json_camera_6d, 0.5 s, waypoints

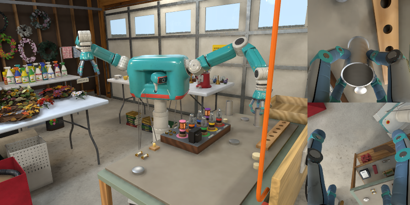R -403 -186 1400, 3 96 27, 93 7 -36, 126, tips 0 -73 123, 72 0 123, 0 72 123, -72 0 123. L 591 52 1264, 4 96 26, 98 2 -20, 40, tips 0 25 122, 27 0 122, 0 -28 122, -27 0 122. Base. Camera 546, -4 -96 -27
{"right": {"position": [-0.403, -0.186, 1.400], "rotation": [0.361, -0.264, 0.894, 0.932, 0.068, -0.356], "gripper": 0.126, "thumb": [0.000, -0.073, 0.123], "index": [0.072, 0.000, 0.123], "middle": [0.000, 0.072, 0.123], "ring": [-0.072, 0.000, 0.123]}, "left": {"position": [0.591, 0.052, 1.264], "rotation": [0.201, -0.263, 0.944, 0.979, 0.015, -0.204], "gripper": 0.040, "thumb": [0.000, 0.025, 0.122], "index": [0.027, 0.000, 0.122], "middle": [0.000, -0.028, 0.122], "ring": [-0.027, 0.000, 0.122]}, "base": [0.000, 0.000, 0.000]}

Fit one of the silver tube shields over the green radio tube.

{"right": {"position": [-0.403, -0.186, 1.400], "rotation": [0.360, -0.264, 0.895, 0.932, 0.063, -0.356], "gripper": 0.126, "thumb": [0.000, -0.073, 0.123], "index": [0.072, 0.000, 0.123], "middle": [0.000, 0.072, 0.123], "ring": [-0.072, 0.000, 0.123]}, "left": {"position": [0.473, -0.001, 1.212], "rotation": [0.202, -0.264, 0.943, 0.979, 0.016, -0.205], "gripper": 0.025, "thumb": [0.000, 0.009, 0.115], "index": [0.003, 0.000, 0.111], "middle": [0.000, -0.004, 0.112], "ring": [-0.003, 0.000, 0.112]}, "base": [0.000, 0.000, -0.001]}
